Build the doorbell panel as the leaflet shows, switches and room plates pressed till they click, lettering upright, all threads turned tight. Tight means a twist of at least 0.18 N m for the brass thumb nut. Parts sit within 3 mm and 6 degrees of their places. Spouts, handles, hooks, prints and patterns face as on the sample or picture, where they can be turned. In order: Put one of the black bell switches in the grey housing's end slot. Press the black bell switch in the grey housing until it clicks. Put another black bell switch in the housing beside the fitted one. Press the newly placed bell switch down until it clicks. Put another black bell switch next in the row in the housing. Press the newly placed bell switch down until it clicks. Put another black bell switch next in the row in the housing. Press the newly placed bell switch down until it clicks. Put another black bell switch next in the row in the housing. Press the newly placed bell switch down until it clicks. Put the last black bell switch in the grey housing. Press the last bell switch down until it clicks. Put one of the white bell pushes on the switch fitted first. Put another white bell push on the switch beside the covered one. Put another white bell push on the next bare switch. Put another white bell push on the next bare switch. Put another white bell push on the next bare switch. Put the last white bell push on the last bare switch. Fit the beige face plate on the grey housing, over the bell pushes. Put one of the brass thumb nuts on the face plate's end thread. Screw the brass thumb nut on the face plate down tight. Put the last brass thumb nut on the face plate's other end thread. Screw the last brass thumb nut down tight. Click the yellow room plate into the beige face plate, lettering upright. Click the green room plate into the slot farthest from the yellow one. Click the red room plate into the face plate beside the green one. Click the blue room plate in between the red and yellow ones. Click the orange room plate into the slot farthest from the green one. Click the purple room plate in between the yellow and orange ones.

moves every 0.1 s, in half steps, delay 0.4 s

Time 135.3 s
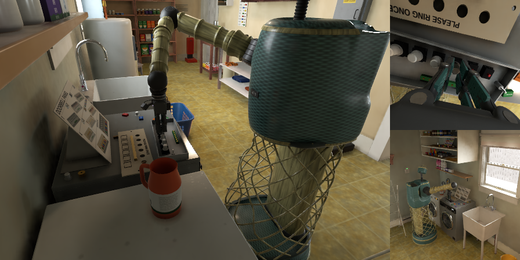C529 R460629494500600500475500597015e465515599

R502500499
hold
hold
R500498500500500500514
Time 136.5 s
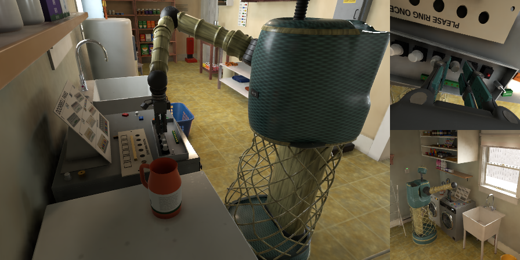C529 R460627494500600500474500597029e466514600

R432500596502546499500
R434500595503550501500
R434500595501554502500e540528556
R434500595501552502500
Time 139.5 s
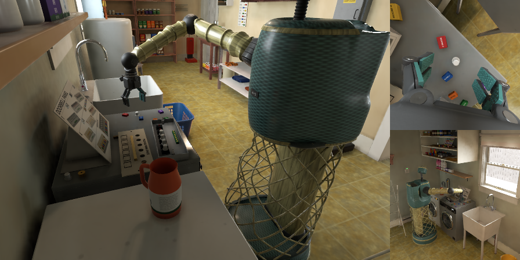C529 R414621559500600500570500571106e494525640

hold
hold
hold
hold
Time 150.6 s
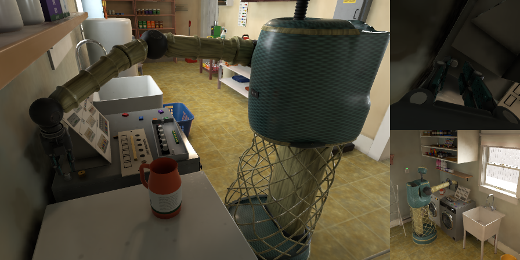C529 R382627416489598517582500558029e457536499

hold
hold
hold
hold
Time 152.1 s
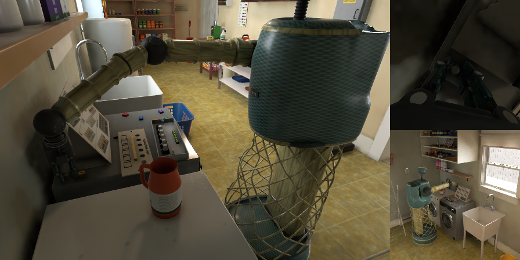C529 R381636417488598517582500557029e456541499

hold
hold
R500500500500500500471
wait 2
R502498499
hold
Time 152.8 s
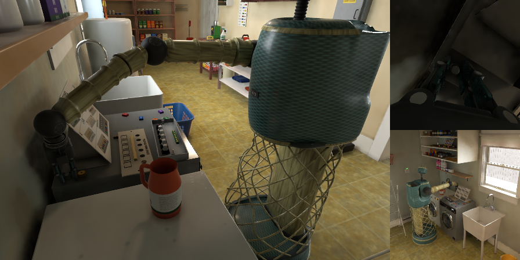C529 R381636417488598517582500557029e456542498

hold
R500490500
R500472500
R513450496500498500500
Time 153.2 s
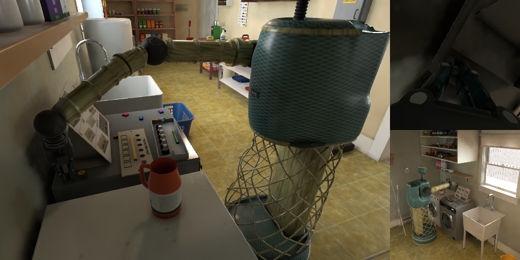C529 R381636417488598517582500557015e456542498

R534434489500494500500
R560434485500490500500e503428522
R587452484499484498500e504426530
R602476498499480496500e501434542
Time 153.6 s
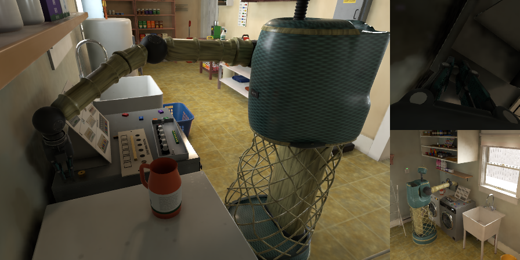C529 R381632417488598517582500557015e456540499

R606492522499476496500
R603498551498472494500
R592498575498470494500
R577498593499468496500
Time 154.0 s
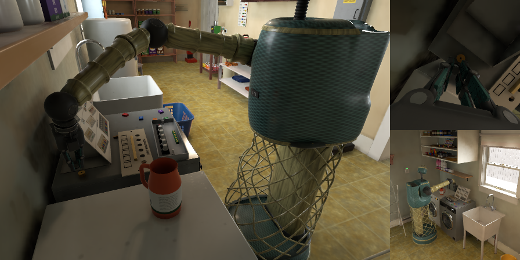C529 R397620414486598515576501565015e457525504

R566500605501464496500
R556500612501462496500
R546502615499462498500
R543502618499460498500
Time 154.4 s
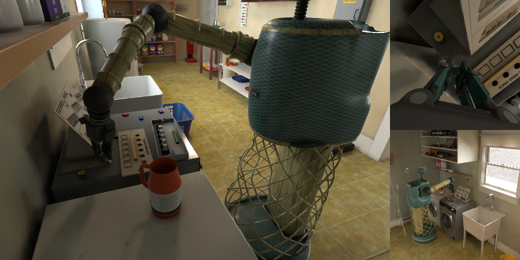C529 R420620430484598510558501582015e456510527

R539500620501460497500
R536500623502462499500
R535500621502462499500
R535500621502464499500
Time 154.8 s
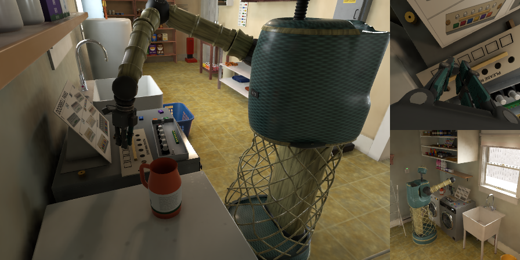C529 R431620454483598504531502595015e457504554

R535500619503466501500
R539500620501468502500
R543500618501472502500
R547504611503476501500
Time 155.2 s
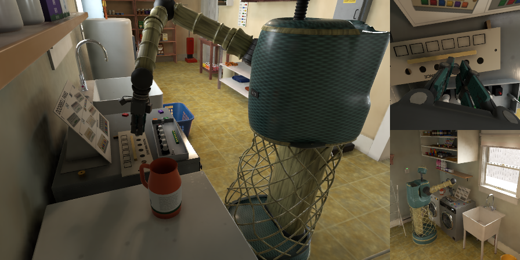C529 R438620477482598500506502600015e461503575

R548510600503480501500
R539520575503486501500e546532584
R524532543503492501500e519528538
R510536518e498520507
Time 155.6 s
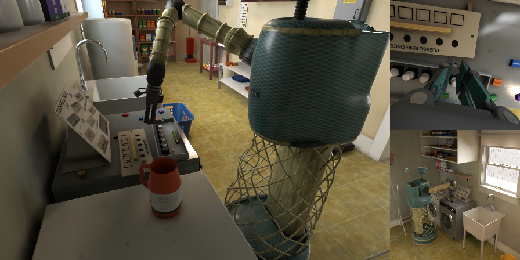C529 R447620502480598495483502599015e473504605

R503524501e493512498
R499510498
hold
hold
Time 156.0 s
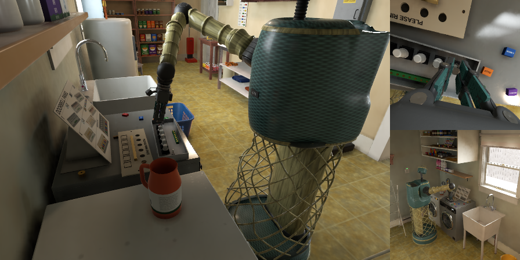C529 R455625516480598494474501596015e482510622

hold
R502500499
hold
hold
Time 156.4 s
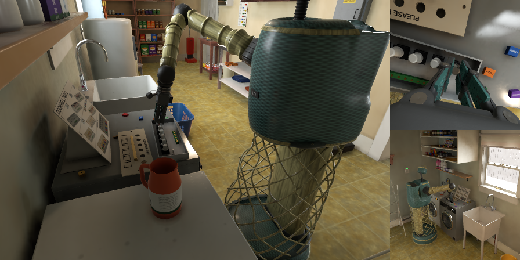C529 R455627516480598494474501597015e482512622

hold
hold
hold
R501502497
R503504497
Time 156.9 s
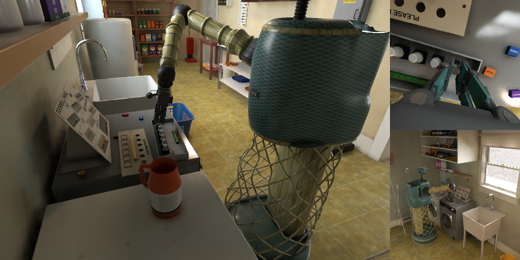C529 R455627516480598494474501597015e482512622

R504506499
R502506499
R500506500
R499508498
R499508498
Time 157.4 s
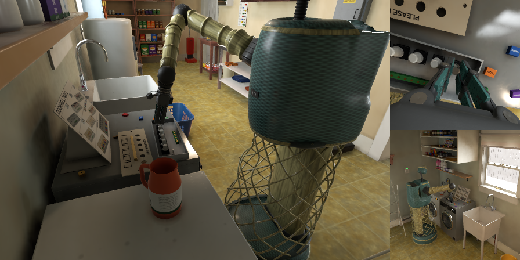C529 R455628516480598494474501597015e481512622

R502508499
hold
hold
hold
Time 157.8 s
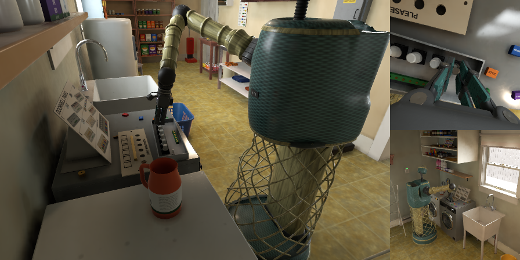C529 R455630516480598494474501597015e481512621

R500498500500500500514
R500494500
R499480498
R498466494499502498500
R490452476499512496500
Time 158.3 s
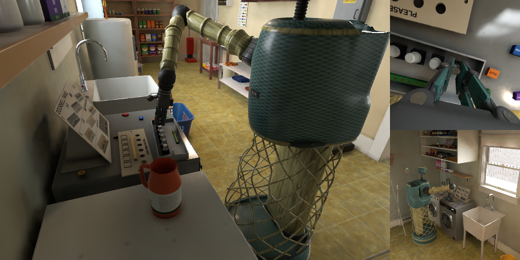C529 R455631516480598494474501597015e480513621

R478448452496526495500
R465466432495546491500
R459488421492564488500e450488418
R462500422492570488500e450498419
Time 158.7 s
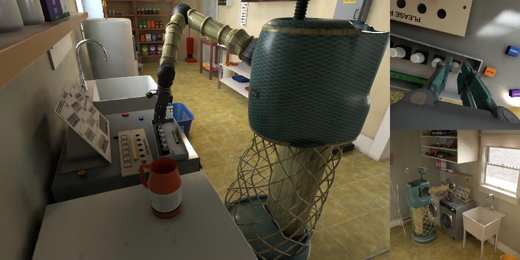C529 R455626515481598494476501597029e482511622

R464500430492572490500
R467500433492572490500
R469500432494572489500
R467500431497574490500
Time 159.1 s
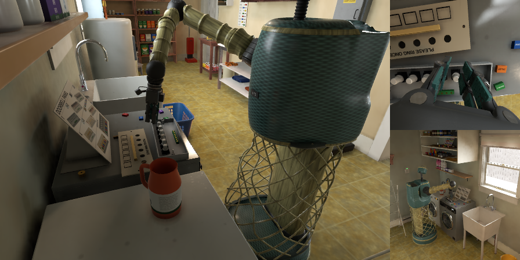C529 R447620500486599496515506599029e474505608

R464502428497574490500
R464508428499566492500
R465516432500556494500
R476528453499536496500
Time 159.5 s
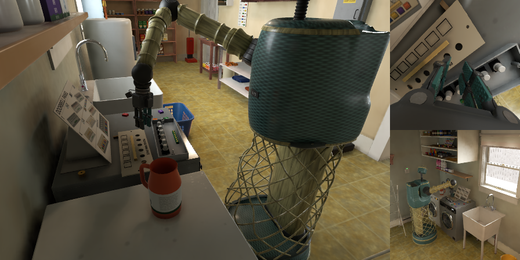C529 R439620484494600499571505571029e464504586

R491532480499518498500
R499526496500508500500
R500514500
hold
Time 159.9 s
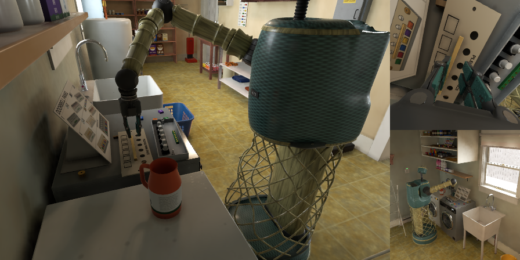C529 R432622470499600500592500538029e459505572

R502502499
R501500502
hold
hold
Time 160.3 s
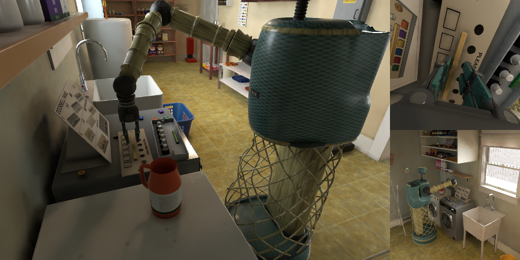C529 R431627469500600500595500533029e457508568

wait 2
R500508500
R498516501
R497522499
R499522498
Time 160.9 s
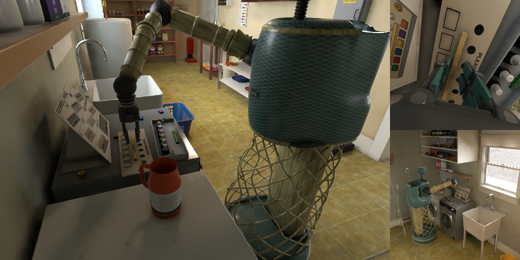C529 R431627469500600500594500533029e457508568

R502516499
R500510500
hold
R502502499
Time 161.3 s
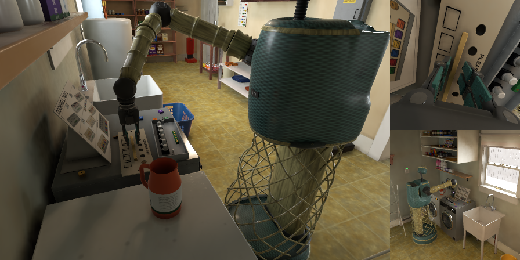C529 R431630469500600500594500533029e457510567

R502500499
hold
R500500500498500501471
hold
